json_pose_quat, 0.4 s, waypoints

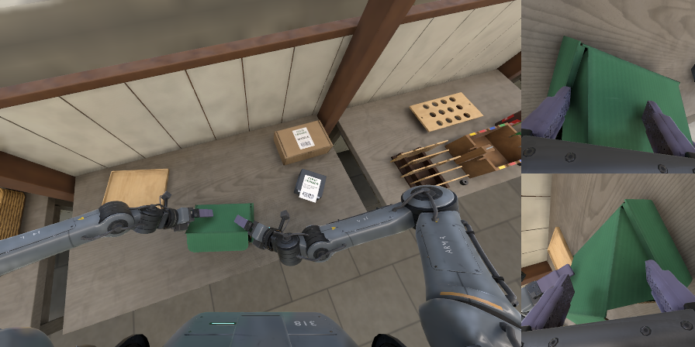R 275 49 159, 38 62 -68, -25 -64 -72, 93. L 307 244 120, 14 -49 -86, 21 -84 51, 93. Base. Head 0 69. Camera 216 0 841, 36 0 -93, 0 -100 0
{"right": {"position": [0.275, 0.049, 0.159], "rotation": [0.375, -0.897, 0.194, -0.133], "gripper": 0.093}, "left": {"position": [0.307, 0.244, 0.120], "rotation": [0.260, 0.957, 0.119, 0.041], "gripper": 0.093}, "base": [0.000, 0.000, 0.000], "head": [-0.001, 1.200]}

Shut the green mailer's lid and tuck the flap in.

{"right": {"position": [0.250, 0.031, 0.211], "rotation": [0.352, -0.874, 0.335, -0.010]}, "left": {"position": [0.308, 0.243, 0.116], "rotation": [0.259, 0.958, 0.119, 0.042]}}
